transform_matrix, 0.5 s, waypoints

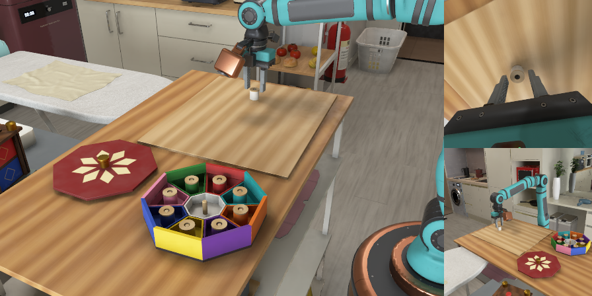R 675 -75 52, 0 0 -100, -98 18 0, 43. Base. Camera 288 1107 579, 34 -79 -52, -93 -38 -2
matrix: -0.177 -0.984 -0.003 0.675 -0.984 0.177 -0.002 -0.075 0.003 0.003 -1.000 0.052; gripper: 0.043
base: 0.000 0.000 0.000

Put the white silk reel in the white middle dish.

matrix: -0.177 -0.984 -0.002 0.676 -0.984 0.177 -0.003 -0.075 0.003 0.002 -1.000 0.044
